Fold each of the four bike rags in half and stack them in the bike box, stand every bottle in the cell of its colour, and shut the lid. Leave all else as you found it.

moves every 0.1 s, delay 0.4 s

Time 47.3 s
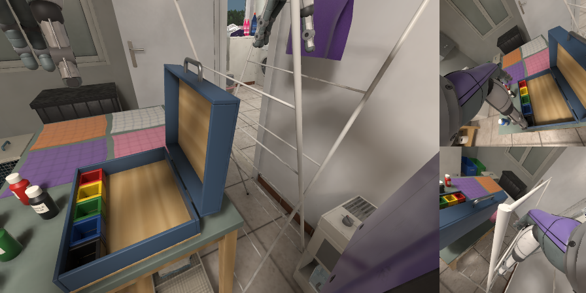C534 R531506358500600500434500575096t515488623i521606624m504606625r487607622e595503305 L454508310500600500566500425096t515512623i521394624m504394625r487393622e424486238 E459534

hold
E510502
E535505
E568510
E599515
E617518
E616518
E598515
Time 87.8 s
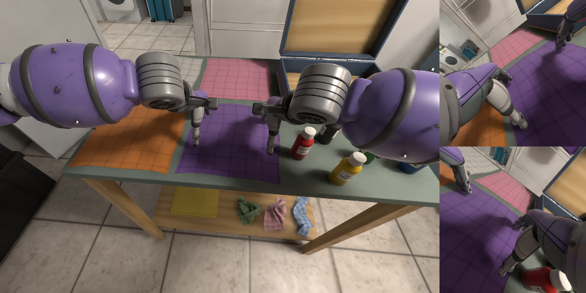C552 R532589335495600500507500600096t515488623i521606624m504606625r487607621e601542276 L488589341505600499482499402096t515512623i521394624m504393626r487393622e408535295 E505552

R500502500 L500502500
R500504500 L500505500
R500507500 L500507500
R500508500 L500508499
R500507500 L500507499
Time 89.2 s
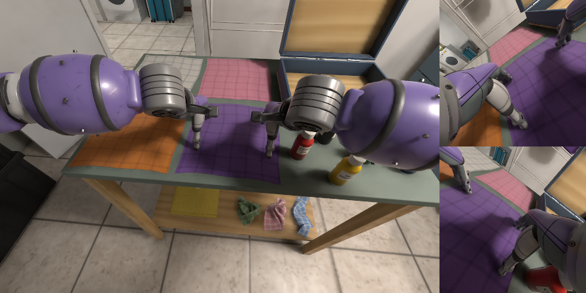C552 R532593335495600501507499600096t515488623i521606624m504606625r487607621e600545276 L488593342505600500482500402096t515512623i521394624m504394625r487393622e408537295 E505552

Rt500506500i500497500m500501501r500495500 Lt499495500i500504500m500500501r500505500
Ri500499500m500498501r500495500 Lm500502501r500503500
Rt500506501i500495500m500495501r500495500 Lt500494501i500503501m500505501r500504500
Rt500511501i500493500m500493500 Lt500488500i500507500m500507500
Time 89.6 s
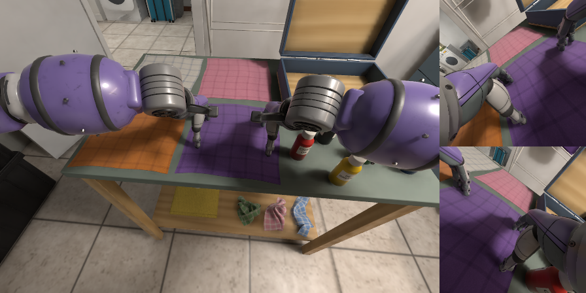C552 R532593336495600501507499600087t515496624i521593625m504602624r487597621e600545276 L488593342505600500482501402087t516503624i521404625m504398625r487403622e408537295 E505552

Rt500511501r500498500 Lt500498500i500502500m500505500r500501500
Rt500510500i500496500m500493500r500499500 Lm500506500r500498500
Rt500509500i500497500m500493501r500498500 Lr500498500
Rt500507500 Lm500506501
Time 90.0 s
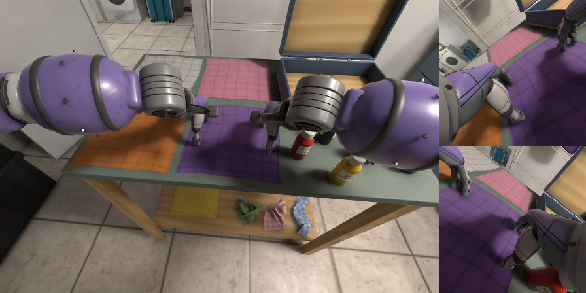C552 R532593336495600501507499600078t515502624i521589625m504601625r488589621e600545276 L488593342505600500482501402078t515497625i521409626m504400625r487410622e408537295 E505552

Rt500504500m500493501r500497500 Lm500506501
Rt500502500r500497500
Rt500501500
Rt500499500i500501500 Lt500497500m500501500r500502500
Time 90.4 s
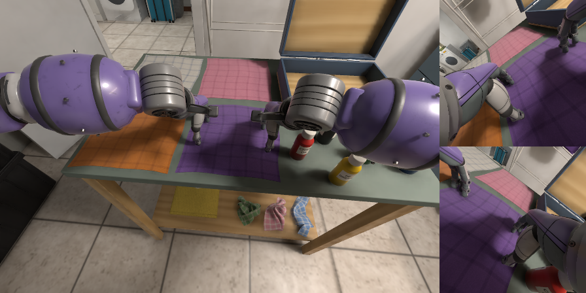C552 R532592335495600500507500600067t515508625i521584625m504598625r488587621e600544276 L488593342505600499482500402075t515495625i521410626m504401625r487409622e408537295 E505552

Rr500499500 Lt501493500i500503500m500503500
Lt501490500i500505500m500504500
Rt500499500i500501500 Lt500490500i500505500m500505501r500501500
Lt500493500m500506501r500502500
Rt500498500i500501500 Lt500496500i500502500m500507501r500504500
Lt500499500r500504500
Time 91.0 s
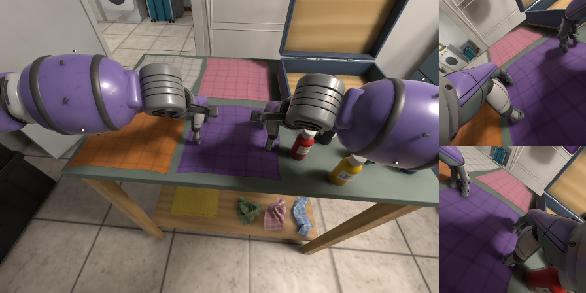C552 R532592336495600501507500600067t515508625i521583625m504597625r488584621e600544276 L488593342505600500482500402074t515494624i521410626m504401625r487410622e408537295 E505552

Rm500495500 Lt500501500r500503500
hold
Lt500502500i500499500m500506500
hold
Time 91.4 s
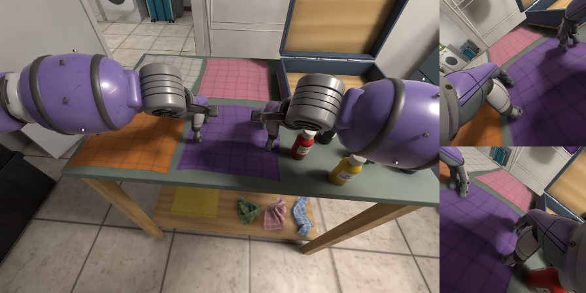C552 R532592336495600501507499600067t515508625i521584625m504597625r488583621e600544276 L488592342505600499482500402064t515487625i521415626m504402625r487413622e408537295 E505552

Lt500502500
Lr500501500
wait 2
Rt500502500i500498500m500495501 Lt500498500i500501500m500506501
Rt500507500i500496500m500493501 Lt500493500i500504500m500507501
Rt500509500i500495500 Lt500492499m500508500
Rm500492500 Lt500493499i500504500
Rt500507499i500497500m500491500r500498500 Lt500494499i500505499m500509500r500503500
Rt501507499i500497500m500490500r500497500 Lt500495499i500505499m500509500r500504500
Rt501508499i500496500r500496500 Lt500495499i500505499m500510500r500504500
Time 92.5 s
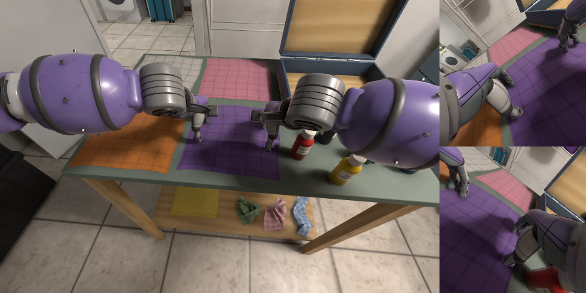C552 R532592336495600501507500600066t515509625i521583625m504596625r488583621e600544276 L488592342505600500482500402063t515487625i521416626m504403625r488416622e408537295 E505552

Rt500507499i500495499m500490500r500496500 Lt500496500m500510500r500504500
Rt500506499i500495499m500489500r500496500 Lt500496500i500503500m500509500r500503500
Rm500489500r500496500 Li500503500m500508500r500503500
Rt500504500i500497500m500490500r500496500 Lt500497500i500503500m500508500r500503500
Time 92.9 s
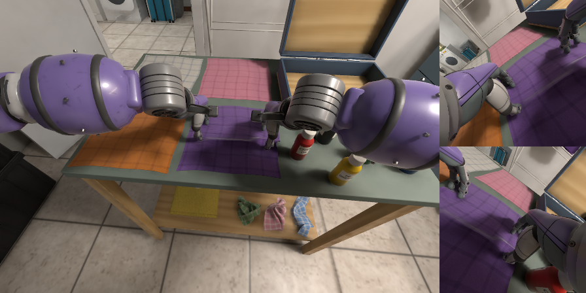C552 R532592336495600501507500600055t515516624i521578625m504593625r488582621e600544276 L488593342505600500482501402049t515479623i521422625m504407625r488418622e408537295 E505552

Ri500497500m500490500 Lt500497500i500503500m500508500r500503500
Rt500503500i500497500r500497500 Lt500504501i500500501m500500501
Rt500503500i500497500m500490500r500497500 Lt499501501i500503501m500499500r500505500
Rt500503499i500497500m500490499r500497500 Lt499500501r500505500
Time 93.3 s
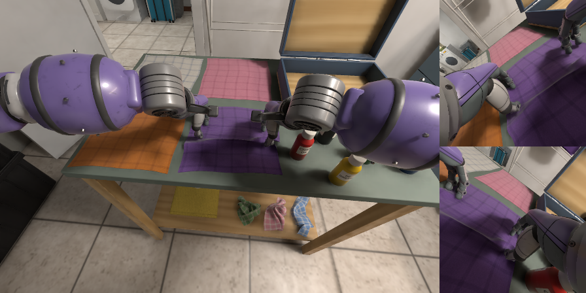C552 R532592336495600501507499600043t516523623i521573625m504589625r488577622e600544276 L488592342505600500482501402040t515474623i521426625m504412625r488422622e408537295 E505552

Rt500503499r500497500 Li500505500r500505500
R500500500500500500500t500503499i500497499m500491499r500497500 L500500500500500500500t500497500i500506500r500505500
Ri500498500 Lt500496500i500506500r500505500
Rt500503500i500498500m500495500r500498500 Li500506500r500505500
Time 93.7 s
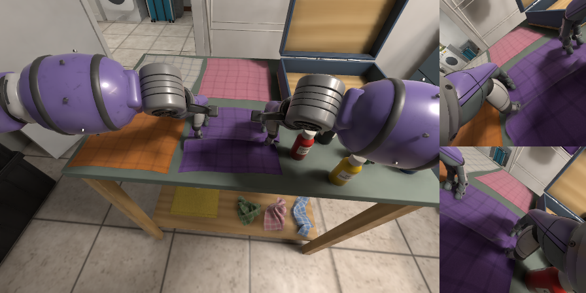C552 R532592336495600501507499600036t516526623i521569625m504585625r488573622e600544276 L488592342505600500482501402039t515475624i521428625m504413625r488426622e408537295 E505552

Ri500498500m500497500r500498500 Lt500497500i500506500r500505500
Rt500503500i500497500m500497500r500497500 Lt500496500i500506500r500505500
Rt500503500i500497500m500497500r500497500 Li500506500r500505500
Rt500503500i500497500m500497500r500497500 Lt500496500i500506500r500505500
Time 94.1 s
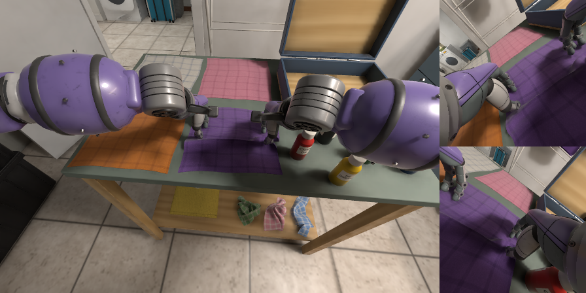C552 R532592336495600502507499600027t516529622i521566624m504576625r488570621e600544276 L488592341505600500482501402033t515472624i521435626m504412625r488433622e408537295 E505552

Rt499497502i500500501m500498501r500497500 Lt500495500i500506500r500505500
Rt499498502i500499501m500496501r500495500 Lt500495499i500506499r500505500
Rt499500502i500498501m500496501r500495500 Lt500494499i500507499r500505500
Rt500503500i500496500m500495500r500495500 Lt500494499r500506500
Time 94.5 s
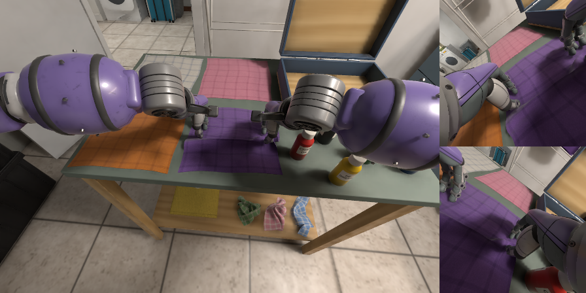C552 R532592336495600501507499600021t516532623i521563624m504572625r488567621e600544276 L488592341505600500482500402028t515470625i521442626m504412625r488439622e408537295 E505552

Rt500505500i500495500m500494500r500495500 Li500504499r500506500
Rt500506500i500495500m500494500r500495500 Lt500497500r500506500
Ri500495500m500494500r500495500 Lt500497500
R500501500t500506500i500494500m500493499r500495500 Lt500496500
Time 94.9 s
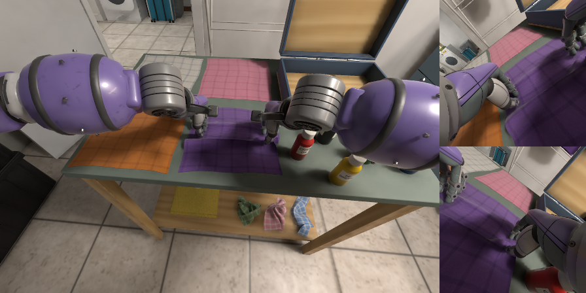C552 R532592336495600501507499600019t515531625i521562625m504569626r488562622e600544276 L488592341505600499482500402019t515465624i521449625m504412625r488445622e408537295 E505552

Rt500507499i500494500m500493499r500495500 Lt500495500
Rt500508499i500493499m500492499r500495500 Lt500494499
Rt500505499i500493498m500498499r500497500 Lt500493499r500501500
Rt500510498m500497499r500498500 Lt500492499i500501500
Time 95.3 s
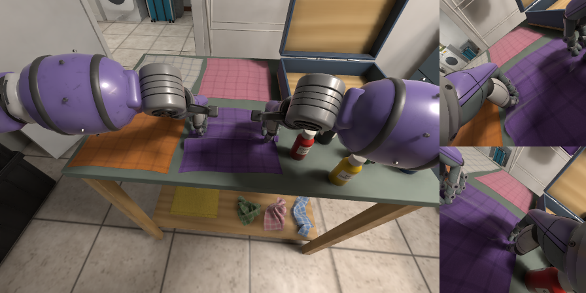C552 R532592336495600502507499600010t515535625i521556626m504564626r488556622e600544276 L488592341505600500482501402015t515463625i521451625m504413625r487452622e408537295 E505552

Rt500515495i499492497m500497498 Li500501500
Rt501516495i499491497r500499500 L500501501
Lt501494497i499505498m500502500r500485500
Lt501490496i499508497m500503500
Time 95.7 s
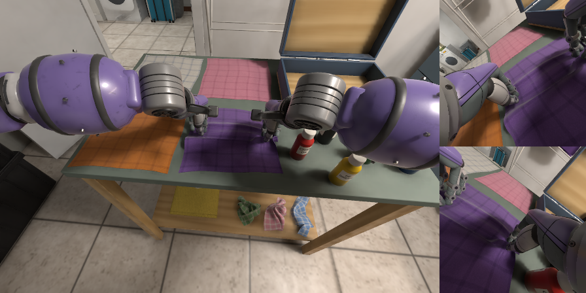C552 R532592336495600502507499600004t515537626i521553626m504558626r488550622e600544276 L488592341505600499482500402014t515461625i521450625m504412625r488453622e408537295 E505552

Lt501488495i499509497m500504500
Lr500494500
hold
hold
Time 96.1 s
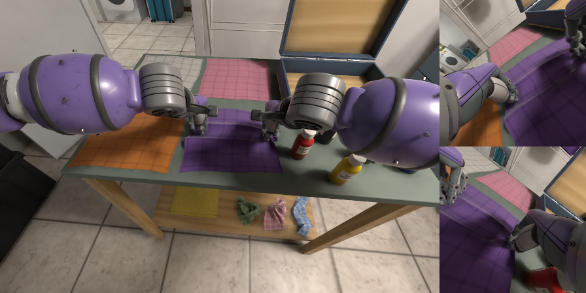C552 R532592336495600501507499600001t515540625i522554627m504557625r488549622e600544276 L488592342505600499482500402013t515458625i521449626m504413625r487451622e408537295 E505552

Lt502498500i499504498m500504500r500504500
Lm500505500
Lt502497500m500505500r500504500
Li500504499m500505500r500504500
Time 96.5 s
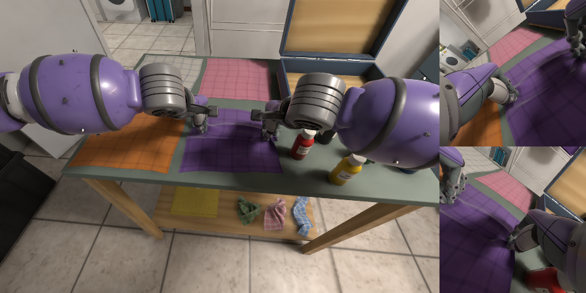C552 R532592336495600501507499600001t515539625i522554627m504557625r488549622e600544276 L488592342505600500482501402008t513456624i522449626m504416625r488439621e408537295 E505552

Lt501495499m500505500r500504500
Lm500505500r500504500
Lm500505500r500504500
Lm500505500r500504500
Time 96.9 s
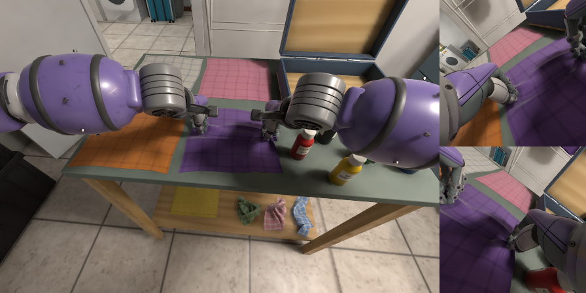C552 R532592336495600501507499600001t515539625i522554627m504557625r488549622e600544276 L488592342505600500482501402008t514457625i521449626m504420625r488443621e408537295 E505552

Lm500505500r500504500
Lm500505500r500504500
Lm500505500
Lm500506500
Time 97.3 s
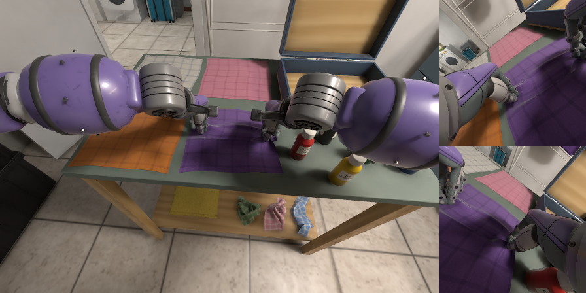C552 R532592336495600501507499600001t515539625i522554627m504557625r488549622e600544276 L488592342505600500482501402005t514457625i522449626m504425625r488448621e408537295 E505552

hold
Lt501499499m500506499
Lm500506499
Lm500506499
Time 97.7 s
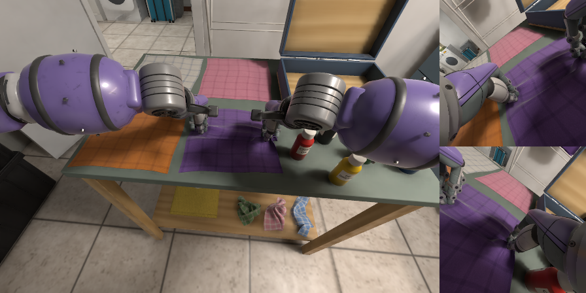C552 R532592336495600501507499600001t515539625i522554627m504557625r488549622e600544276 L488592342505600500482501402003t513457625i522449626m504429626r488453621e408537295 E505552

Lt502499500m500505500
Lm500505500
Lt502503500i499499500m500510500r500493500
R501502500 L500500500t501508499i500490501m500505500r500488500
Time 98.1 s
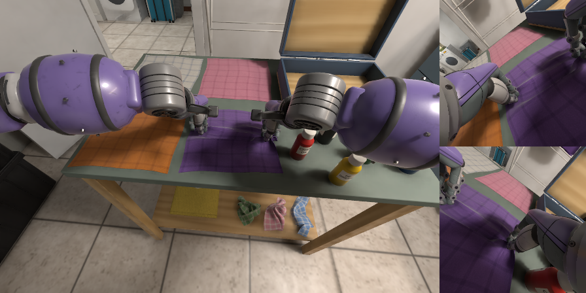C552 R532592336495600501507499600001t515539625i522554627m504557625r488549622e600544276 L488592342505600500482501402002t513459625i522450626m504434625r488453621e408537295 E505552

R501501500 L500499500t501511499i500482500m500498499r500483501
R501500500 L500498500t501515499i501471499m500489498r500481501
R501499500499500500500 L500496500t500519500i499469495m500486498r500477500
R501499500 L500495500t500520500i498467494m499482498r501475498
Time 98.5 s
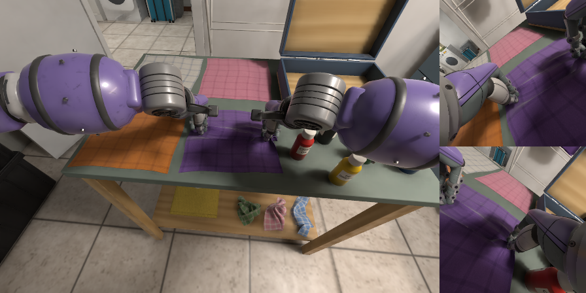C552 R532592336495600501507499600001t515539625i522554627m504557625r488549622e600544276 L488592342505600500482501402002t514461625i521451625m504438626r488450621e408537295 E505552

R501498500 L500494501t500520500i498473496m500478499r500479499
R500497500 L499494501t500519500i499476497m500474498r500483500
R500497500 L499494501t500516500i499476497m500472497r499485501
R500497500 L500494500t500513500i499482498m500478497
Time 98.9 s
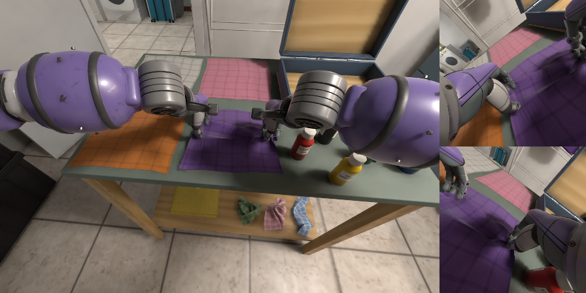C552 R532591336495600500507500600000t515540625i522553627m504557625r488549622e600544276 L488591341505600499482500402040t515479625i521421623m504426625r488425622e408536295 E505552

R500497500 L500494500i499490499m501486498r500494500
R500497500t501512496m500499500 L500494500i499501502m501495500
R500497500 L500494500i499506503m501501501
R500497500 L500494500i500509504m501505502
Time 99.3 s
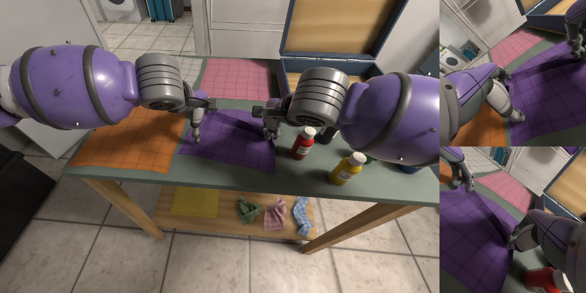C552 R532590335495600500507500600000t515541625i522553627m504556624r488549622e601543276 L488588342505600499482500402096t515502625i521389620m503394623r488402622e408535295 E505552

R500496500i499492497r500499500 L500494500i500510504m500510503
R500496500m500499500 L500495500i501509504m500511503
R500497500 L500495500i501507502
R500497500 L500494500m500505501
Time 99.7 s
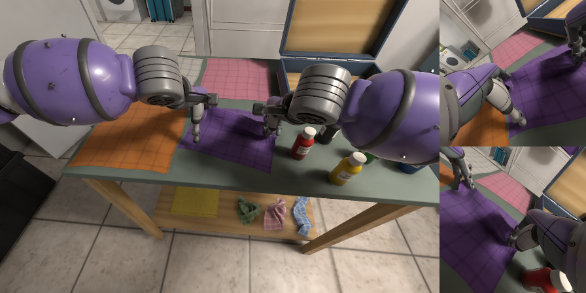C552 R532589335495600500507500600000t513545624i522551626m504555624r488549622e601543276 L488586341505600500482500402096t515507624i520387621m504386622r488399622e408534295 E505552

R500497500i498494497r500503500 L500494500499500500500
R500497500 L500494500
R500497500 L500495500
R500497500t503502500i500496499m500501501 L500495500
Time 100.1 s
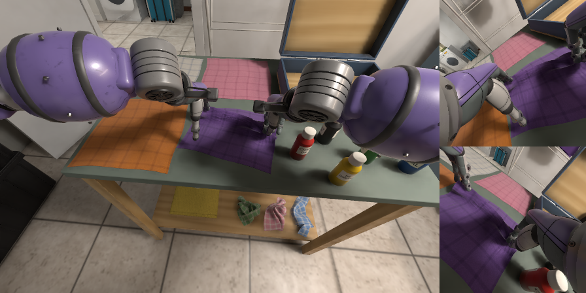C552 R532587335495600500507500600000t513545624i522551626m504555624r488548622e601542276 L488583342505600500482501402093t515507625i521400626m504397625r488399622e408533295 E505552

R500498500t503501499i500496499m500501500 L500495500
R500498500i500496499 L500496500
Rt502502499 L500498500
Ri500497499
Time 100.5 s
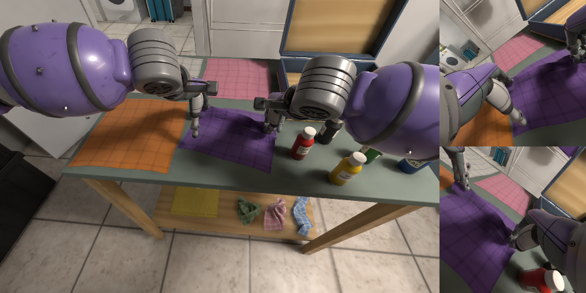C552 R532586335495600500507500600000t513545623i521552626m504555625r488551622e601542276 L488581341505600499482500402091t515507625i521403627m504399626r488399622e408532295 E505552

hold
hold
L500498500500500498500
L499497499500500496500
Rt502502499 L499497498499499494500
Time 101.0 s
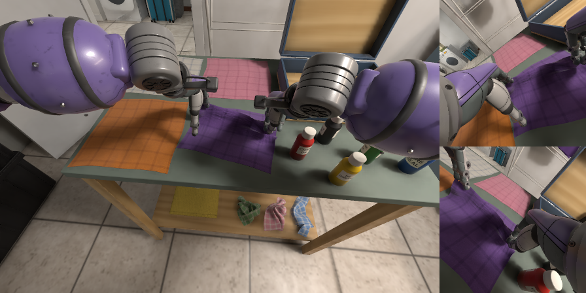C552 R532585335495600500507500600000t513544624i521551626m504556625r488551622e601541276 L488580341505600499482500402091t515507625i521403627m504399626r488399622e408531295 E505552

L500496497498500492500e490498493
L499494497498500490500
L499493497499500489500
L499495496498500489500
L499495496498500489500
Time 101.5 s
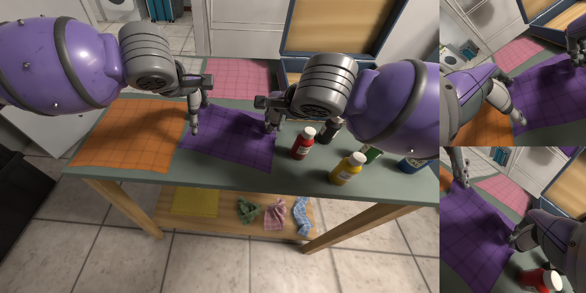C552 R532585335495600500507500600000t513544623i522552626m504556625r488551622e601541276 L488579341511599498483500401091t515507625i521403627m504399626r488399622e406532294 E505552

L499495496498500489500
Ri500498499 L499494497498500489500
L498494497498500490500
L498493497499500490500
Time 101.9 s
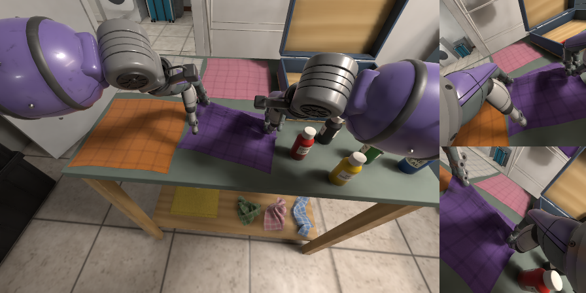C552 R532585335495600500507500600000t513544623i522551626m504556625r488551622e601541276 L488576339526597496483500402091t515507625i521403627m504399626r488399622e400532289 E505552

L496492497498499489500
L495491497498499489500
L493489498498500489500
L492489499498500489500
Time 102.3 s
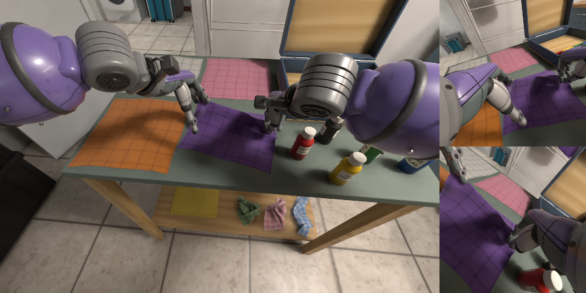C552 R532585335495600500507500600000t513544623i522552626m504556625r488551622e601541276 L488573338540591493483500402091t515507625i521403627m504399626r488399622e395534285 E505552

L492489499498500490500
L492490499499500492500
L493492499499500494500
L496495500499500496500
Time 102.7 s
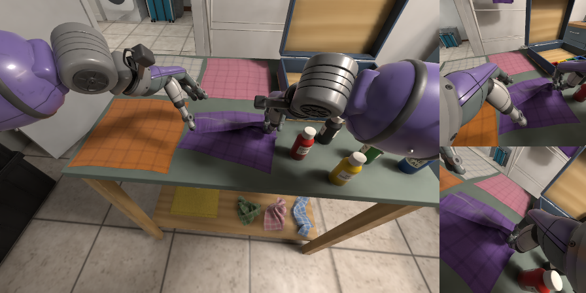C552 R532585335495600500507500600000t513544623i522552626m504556625r488551622e601541276 L486569337555583491483500401091t515507625i521403627m504399626r488399622e390534279 E505552

L498497500
L499499500500500499500
hold
hold
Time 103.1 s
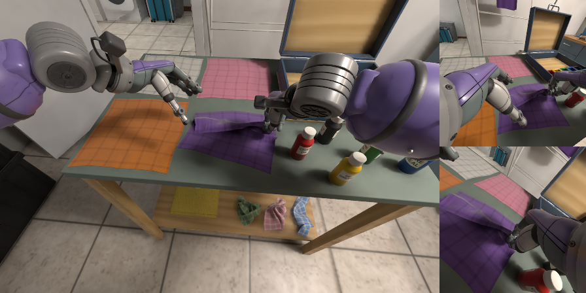C552 R532585335495600500507500600000t513544623i522552626m504556625r488551622e601541276 L484565336564576489483500401091t515507625i521403627m504399626r488399622e387533274 E505552

L501502499500501502500t500498500m500502500r500503500
L501503499501501504500t500493500i500501499m500508500r500508500
L501505499501501505500t500489500i500504499m500511500r500512500
L501506498502501507500t500490500m500511500r500512500
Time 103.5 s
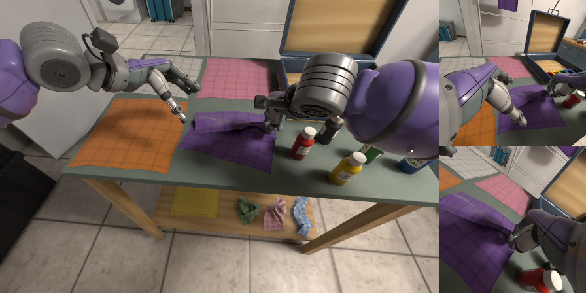C552 R532585335495600500507500600000t513544623i522552626m504556625r488551622e601541276 L483564336566574489484500401091t515507625i521403627m504399626r488399622e386533273 E505552

L501507498502501508500t500490500i500502498m500512500r500512500
L501507498502501508500t500490500i500505499m500512500r500512500e504497506
L501507498502501508500t500491500i500509500m500512500r500512500e504496506
L500507498502501509500t500491500i500510500m500512500r500512500
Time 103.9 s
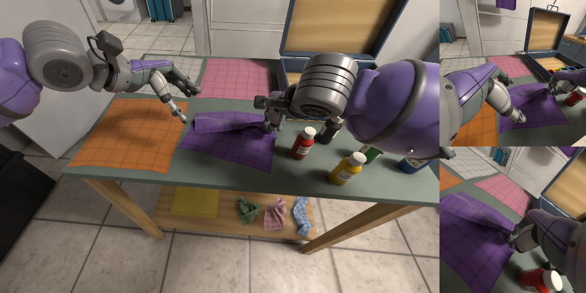C552 R532585335495600500507500600000t513544623i522552626m504556625r488551622e601541276 L483565336562577489482500402079t515500625i521406628m504406626r488406622e387533274 E505552

L500507498502501509500t500491500i500510500m500512500r500512500
L501508498502501509500t500491500i500510500m500513500r500512500
L502508497502501509500t500490500i500512500m500506500r500505500
L501508498502501508500t500489499i500513499m500506499r500505500
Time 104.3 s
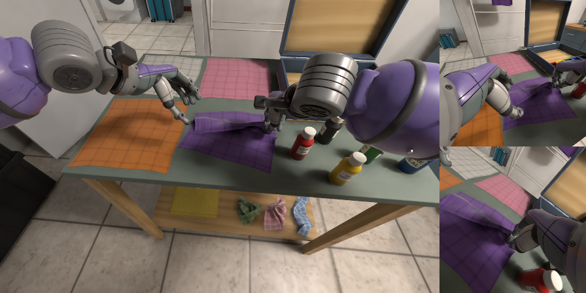C552 R532585335495600500507500600000t513544623i522552626m504556625r488551622e601541276 L483568335553585491481501402057t515488625i521413626m504421626r488421622e388532276 E505552

L501507498502501508500t500498499i500503499m500502499
L501507498502501509500t501495498i500504499m500504499
L501508498502501509500t500497500i500504500m500501500
L501508498502501509500t500497500i500504500
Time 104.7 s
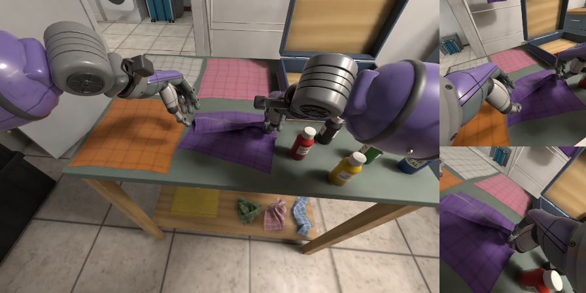C552 R532585335495600500507500600000t513544623i522552626m504556625r488551622e601541276 L483572334541591493479502402032t515478625i521426626m504435626r488435622e390532279 E505552

L501507498502501508500i500504501
L501508497502502508500t500499500i500501500m500501500
L501508497502501509500t500495499i500503499m500502500
L502508498502501509500t500501500i500502499m500499500
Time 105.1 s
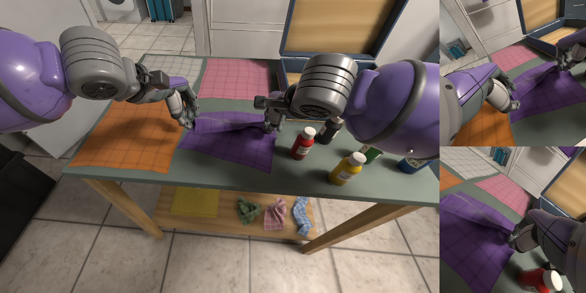C552 R532585335495600500507500600000t513544623i522552626m504556625r488551622e601541276 L483576333529596495477502403020t515471623i521433625m504438625r488437622e393533282 E505552

L501509498502501508500t500497500i500504500m499500500
L500511498502501508500t500501501i500500501m500499500e509499508
L501511498502501507500t500498500i500499500m500501500
L501512498501501506500t500501500m500499500
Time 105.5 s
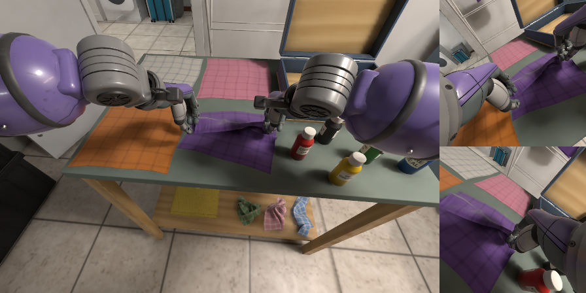C552 R532585336495600500507500600000t513544623i522552626m504556625r488551622e601541276 L483579332516599498476502403016t515469624i521437625m504439625r488438622e397533286 E505552

L500514499501501504500t500501500i500499500
L500514500501501503500m500499500
L500512500
L500510500
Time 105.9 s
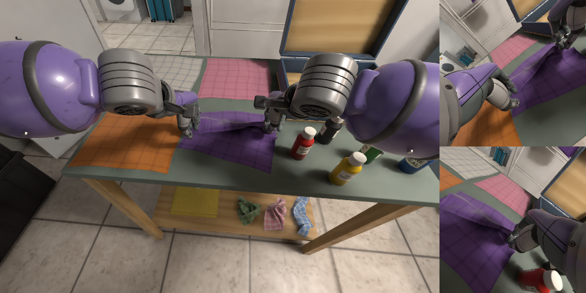C552 R532585335495600500507500600000t513544623i522552626m504556625r488551622e601541276 L483583332505600501474502404014t515468624i521439625m504438625r488438622e400533289 E505552

L500506499
hold
hold
hold
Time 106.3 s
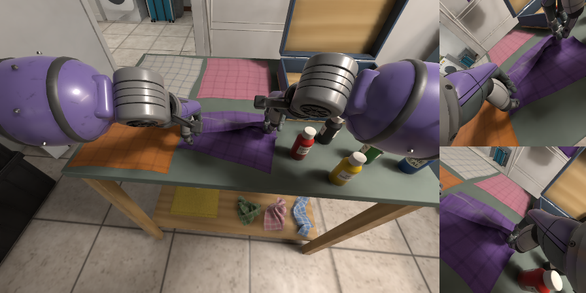C552 R532585335495600500507500600000t513544623i522552626m504556625r488551622e601541276 L483589331500600502473502404016t515468624i521438625m504438625r488438622e402536290 E505552

L500501500
L500503500
L500505500
L500505500
L500504501
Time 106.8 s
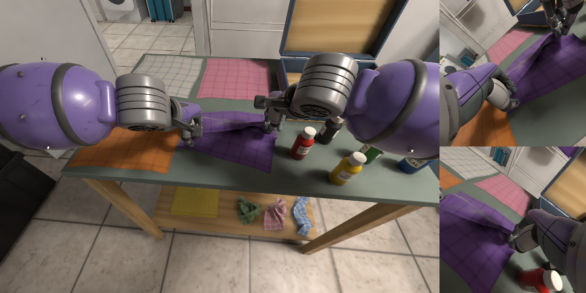C552 R532585335495600500507500600000t513544623i522552626m504556625r488551622e601541276 L483590331500600502473502404016t515468624i521438625m504438625r488438622e402537290 E505552

L500503501
hold
hold
L500501497
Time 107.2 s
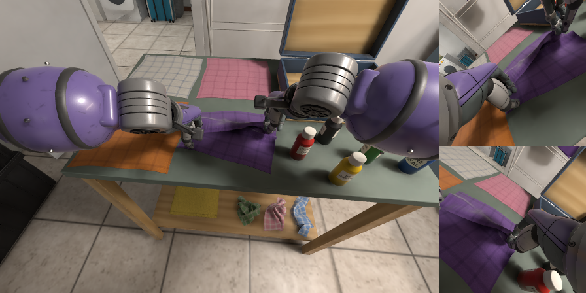C552 R532585335495600500507500600000t513544623i522552626m504556625r488551622e601541276 L483592331500600502473502404016t515468624i521438625m504438625r488438622e402538290 E505552

L500501493
L500501490
L501501487t500501501
L501501484i500502500
L501501484e499499499
